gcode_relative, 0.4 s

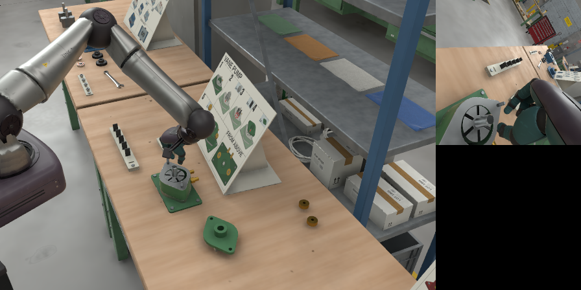R 501 -68 102, 23 9 -97, -2 100 9, 8, tips 15 30 124, 15 62 125, 6 44 74, -9 40 65, -22 39 60. Base. Camera -226 -866 927, 61 53 -59, 66 -75 1

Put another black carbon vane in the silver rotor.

G91 G1 X-8.4 Y89.8 Z-7.2 A-0.3 B-2.4 C-10.8 S6.9
